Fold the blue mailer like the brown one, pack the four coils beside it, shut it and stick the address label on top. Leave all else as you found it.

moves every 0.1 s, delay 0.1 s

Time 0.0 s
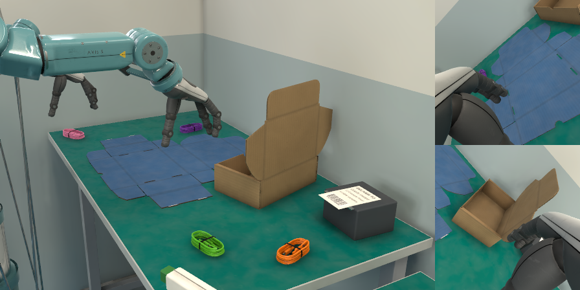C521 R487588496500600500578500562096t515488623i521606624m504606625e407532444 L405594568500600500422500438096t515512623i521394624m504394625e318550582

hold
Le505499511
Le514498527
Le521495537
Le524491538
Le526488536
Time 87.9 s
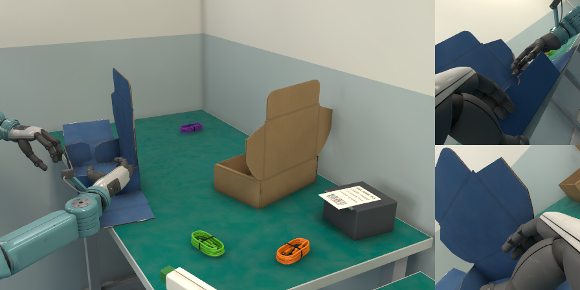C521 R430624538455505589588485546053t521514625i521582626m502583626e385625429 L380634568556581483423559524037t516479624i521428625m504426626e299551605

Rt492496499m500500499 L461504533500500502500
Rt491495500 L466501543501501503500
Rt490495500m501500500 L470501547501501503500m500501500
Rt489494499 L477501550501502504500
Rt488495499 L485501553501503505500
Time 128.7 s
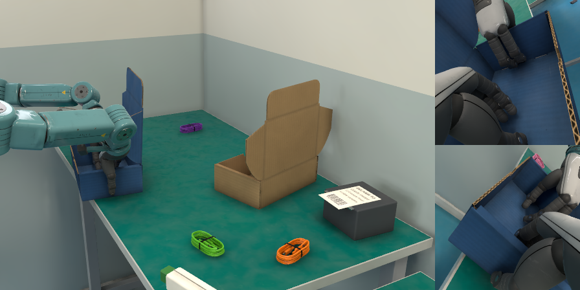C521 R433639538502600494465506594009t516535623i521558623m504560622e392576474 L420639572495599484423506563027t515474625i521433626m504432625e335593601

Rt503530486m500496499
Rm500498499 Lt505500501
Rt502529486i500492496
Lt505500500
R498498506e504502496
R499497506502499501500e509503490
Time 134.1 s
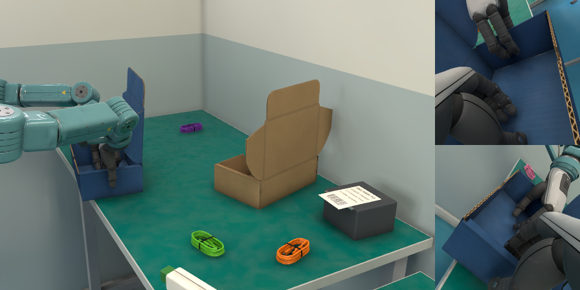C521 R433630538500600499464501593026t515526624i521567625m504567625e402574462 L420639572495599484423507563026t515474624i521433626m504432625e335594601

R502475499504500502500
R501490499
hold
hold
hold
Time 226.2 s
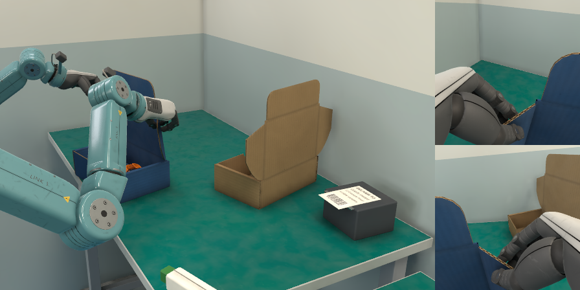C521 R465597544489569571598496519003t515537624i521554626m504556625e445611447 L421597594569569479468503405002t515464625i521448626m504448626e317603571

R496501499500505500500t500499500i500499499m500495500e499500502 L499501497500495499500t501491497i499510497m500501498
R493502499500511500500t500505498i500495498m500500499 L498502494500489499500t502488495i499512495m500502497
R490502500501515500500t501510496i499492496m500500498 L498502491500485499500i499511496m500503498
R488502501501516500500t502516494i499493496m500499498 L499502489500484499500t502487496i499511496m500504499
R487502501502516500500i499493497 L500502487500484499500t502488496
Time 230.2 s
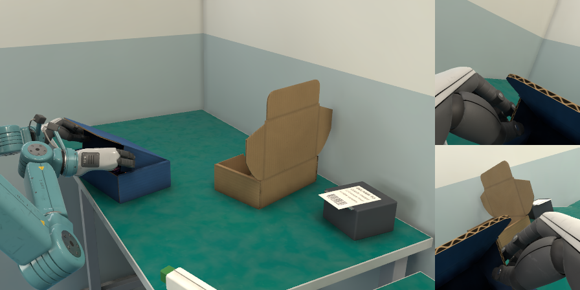C521 R444619534541540582591480464000t517540624i521559627m504552624e427627440 L409619574586540531524520405000t517462624i523443628m505450624e306625551

R499509501500498499500 Lt500488495i497517494
hold
hold
R500503502499499501500t501509497i499488497 L503504498t501490497i497513496
R500503501t500503499i500496499 L501504499t500497499i499504499m500501500
R499501499t500499500i500501500m500501500 L499501498t500501500i500499500m500499500
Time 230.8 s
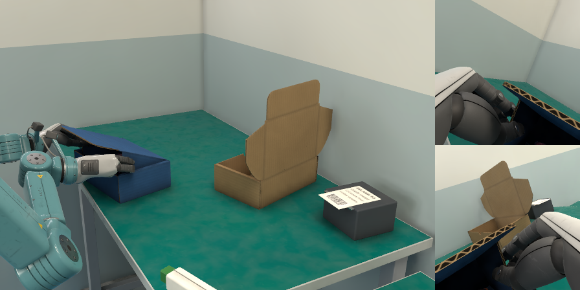C521 R444621534541538583591480464001t516540624i521559628m504552624e426628439 L409621574587539530524521405001t518462624i523443628m505450624e304625551

R497497495498499501500t500499500i500501500m500502500 L494498497499501502500m500498500
R493491486t500498500i500502500m500503500 L486491494t499502500i500498500m500497500e490496505
R489484478499499501500t500497500i500502499m500503500 L477485491499500502500t499502500i500497500m500497500e484494506
R487480472499500502500t500494500i500506499m500506501 L470480490499500502500t499505499i500490500m500493500e480493506
R487480470t499495499i500504499m500506501e490507487 L469480492499500501500t498505500i499489500m500492501
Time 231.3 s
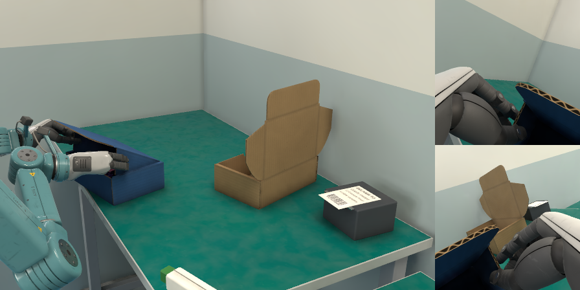C521 R440616527539541582592481466011t517532625i521562627m504555624e427628436 L402616571586541529523520405009t518469625i523444627m505447624e300624552

R493487479499501500500t498500498i500501499m500505501e489508490 L479487496499500501500t497502499i499491499m500493501
Rt497506498i500498499m500503501e494504495 L490495500i499500498m500496501
Rt497511497i500498499 Lt496492498
Rt497514497 Lt496489498i499503499
Rt497515497i500499500m500501500 Lt496487497m500499500
Rt497517497 L499500504t496486497
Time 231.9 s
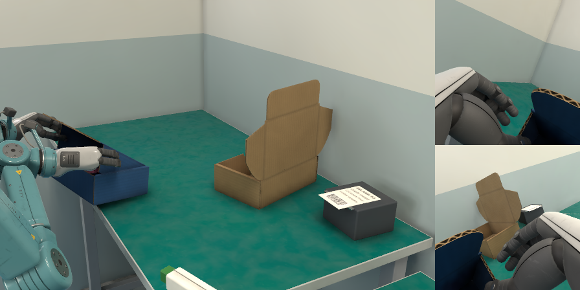C521 R437612521539542582592481466027t516521625i521563625m504562625e423631433 L395612569586542528522519404028t516481625i522436626m505439625e295622553

R505500499t498519496 L501500505t496484497i500501500
R507501501500501500500t498520496 L503501508501500500500t496483497
R511503502500502500500t498521495 L508504511501501500500t496482496
R515504504500503500500t497522495 L512505514501502500500t496481496
R518505505500503499500t497522494 L515506517500502501500t496480496
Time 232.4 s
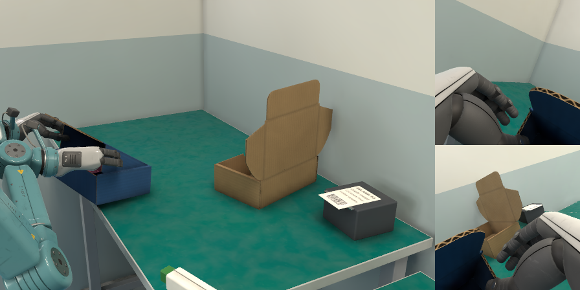C521 R439613523540542582592482465023t516524625i521563626m504562625e423630434 L398613570587542527521519404026t516478625i521438626m505438625e297622554

R520505506499504499500t497523494 L517507519500502501500t496479495
R521506507499504500500t497524493 L519506521501502500500t496479495e508494509
R521505507500504500500t497525493 L519506522501503500500t496478495e508492510
R521504506500504499500 L518506521t496478494e508493508
R520504506500504499500t497525492 L516505521500502501500t495478494e508495507
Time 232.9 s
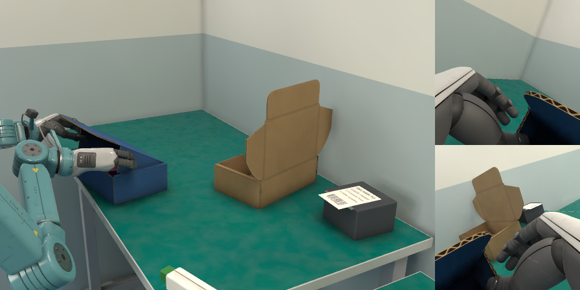C521 R446615528543542580590482461021t516527625i521563626m504562625e424629437 L408615576588542522516519403023t516476625i521438626m505438625e302621556

R518503504t497525492 L511504518t495478494e505495506
R514501502499503500500t497525492 L507503515501501501500t495477494
R509501501t496525491 L505503510t495477493
R503501502t496526491 L504503505
R501501503 L503502502t494479493
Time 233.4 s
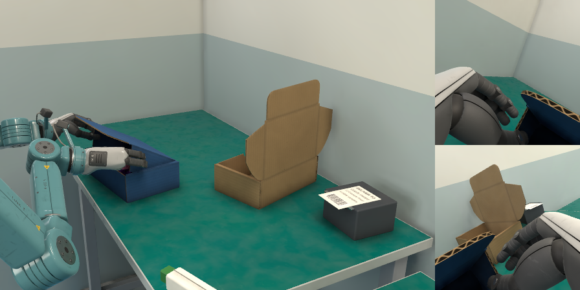C521 R451616532546542578589482457018t516529625i521563626m504562625e425628441 L416616580589542519512518402019t517472625i521438626m505438625e307620557

R500501503e502499504 L502502501
L501502502t495484494
Rt498515494 Lt496487495
Rt499512495 Lt496490496
Rt499511495 Lt496492497
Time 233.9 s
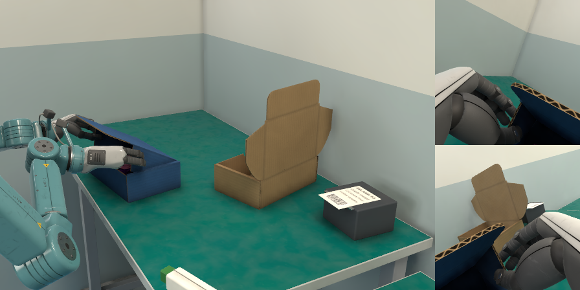C521 R450616534547542578588481457009t514539623i521563626m504562625e424628443 L418616579589542519512519403011t514464623i521438626m505438625e309621556

Rt499508496i500501500m500502500 Lt496496498i500497500m500497500
R503500498t499500498i500507500m500507500 Lt496504499i500491500m500491500
R503500498t499495498i500509500m500509500 Lt497507499
Rt499494499i500507500 Lt497508500
Rt500493500m500503500 Lt498508500
Rt500493501 Lt499507501
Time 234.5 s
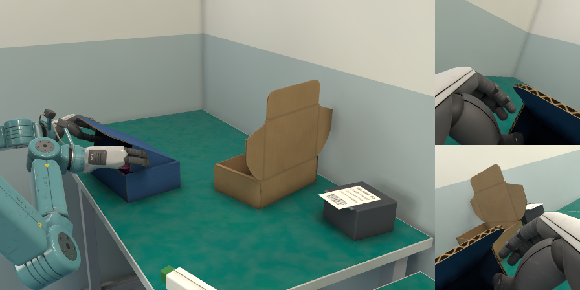C521 R450616533547542577588481457025t513531621i521571626m504571625e425628443 L417617580588542520513519403030t511474623i521429626m504429625e309620557

Rt501492502 Lt502506501
Rt502494502 Lt504502502
Rt502496502 Lt504499501
hold
Lt501499500
hold
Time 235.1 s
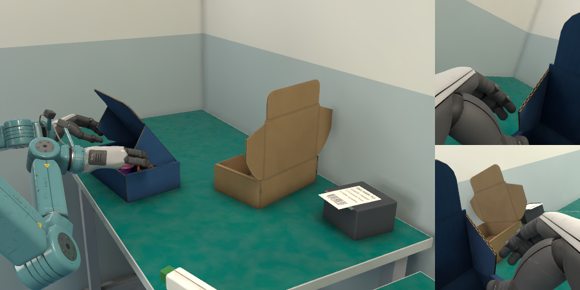C521 R450616533547542577588481457034t515522624i521571626m504571625e425628443 L417617580588542520513519403034t515478624i521429626m504429625e309620557

R500499500 L500499500
Re502507503 Le502506504
R500499500e504513506 L500499500e504511507
Re505516508 Le506515508
Re505515509 Le506514507
R500499500e504515508 Le506514507
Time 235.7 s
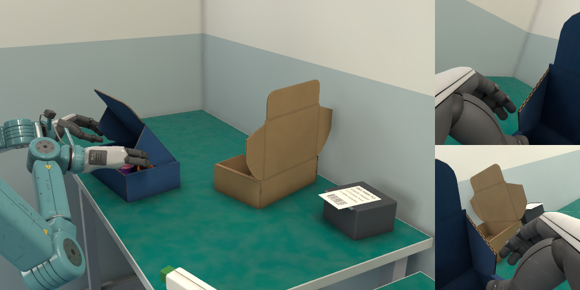C521 R450616533547542577588481457034t515522624i521571626m504571625e426634446 L417617580588543520513519403034t515478624i521429626m504429625e311626559

R500501500e504512507 L500500500e505511506
Re503507504 Le503507503
hold
hold
hold
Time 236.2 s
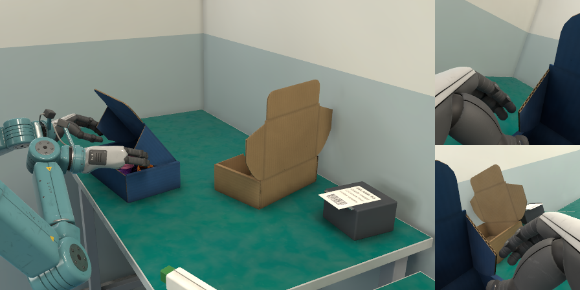C521 R450616533547542577588481457034t515522624i521571626m504571625e428637448 L417616580588542520513519403034t515478624i521429626m504429625e312629561

hold
hold
R501499496494495499500t500496500i500504500m500504500 L497492501500505502500t500504500i500495500m500495500
R503498493488490498500t500490500i500510500m500510500 L495484502499511504500t500510500i500490500m500490500
R503497492486488498500t500485500i500514500m500515500 L494479502499514505500t500515500i500485500m500485500
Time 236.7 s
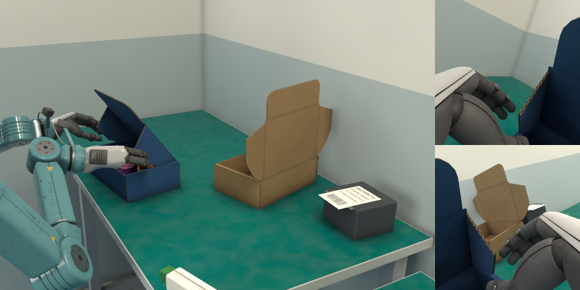C521 R451616532542548577591476465042t515519624i521575626m504575625e430636445 L416613580588545513505519402042t515481624i521424626m504424625e310626564

R503498492486488498500t500483500i500517500m500517500 L494480501499514506500t500518500i500483500m500483500
R503497492485488497500t500482500i500517500m500517500 L493480501500514506500t500518500i500483499m500482500
R503497492485488497500t500482499i500516499m500517500 L494480502500514506500t500516500i500483499m500482500e484471521
R503498493486488498500t500485498i500511499m500515500 L494480502499514505500t500515499i500487499m500486500e485470520
R503498493486488498500i500508499e520487491 L494479502499514505500i500492499e486471517
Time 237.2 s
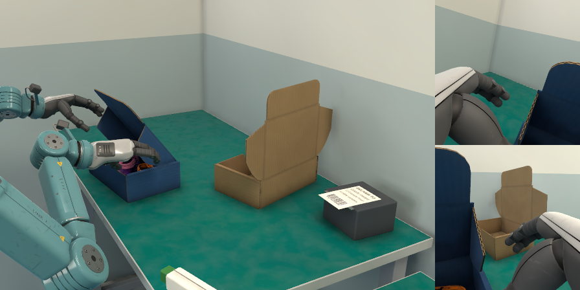C521 R452616528530564570594467490090t515494624i521599625m504600626e438633440 L413604580584553493481518403092t515506625i521399625m504399625e303615573

R503498493485488498500i500505499 L494480501499514505500
R503497493485488498500 L494480501499514506500
R503498493486488498500 L494480501499514506500
R504498493486488497500 L495480502499514505500
R503498494486488497500 L495480502499514505500
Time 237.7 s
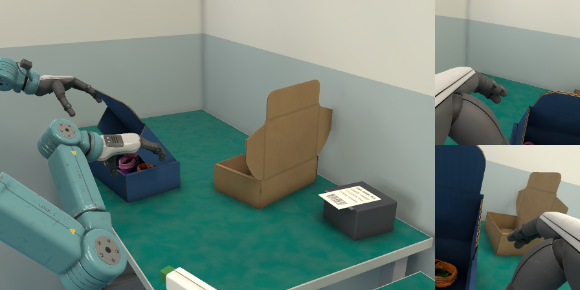C521 R453615524519580556591464520096t515488623i521606624m504606626e447626436 L409594580574561472455513411096t515512623i521394624m504394625e297601580

R503498495486488498500 L495480501499513506500
R504499495486488498500 L496481500499513506500
R505499495486487498500 L497482500500514506500
R506499496487487497500 L499483499500514507500
R507500497487487497500e513482494 L501484498500513507500
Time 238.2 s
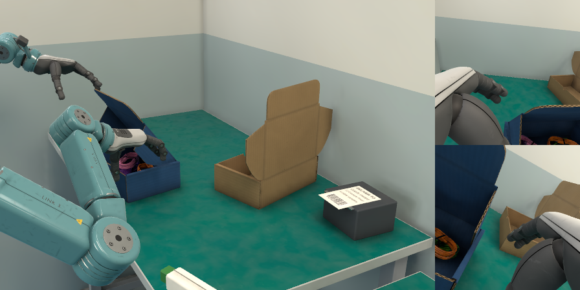C521 R455615520512593536580469552096t515488623i521606624m504606626e455617433 L407583580556569453432506427096t515512623i521394624m504394625e300590584

R507501498487486498500 L503486497501512508500
R508501499488486498500 L505488496502511509500
R511501502490485498500 L508490495502511510500
R514503504491484498500 L511492494503510510500
R519505508493483498500 L513494492504509510500
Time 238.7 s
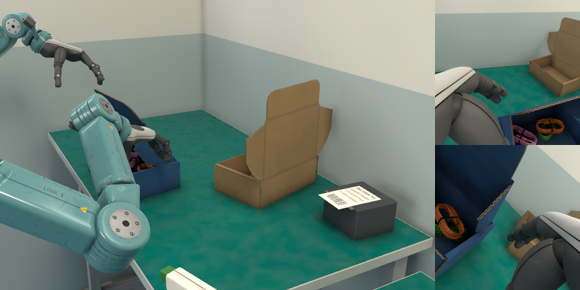C521 R460616519509598518561480577096t515488623i521606624m504606626e460609430 L409577577533577446418495443096t515512623i521394624m504394625e314582586

R522506512495482498500 L515496491505509511500
R526508516498482499500 L517497491505508511500
R529509519500482500500 L518499491505508511500
R530509520501481500500 L519500490506507512500
R529509521501481499500 L519501489506507512500
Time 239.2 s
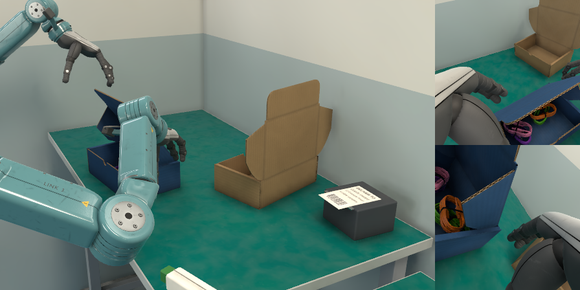C521 R472620527506599516535483592096t515488623i521606624m504606626e462606430 L416576573510586449413483454096t515512623i521394624m504394625e328574584

R525510524501481499500 L520501489506507511500
R518512528500481500500 L520501490506507511500
R506514535500482500500 L520502490506507511500
R494515541500483499500 L520503489506506511500
R483515544500486499500 L521505488506506511500
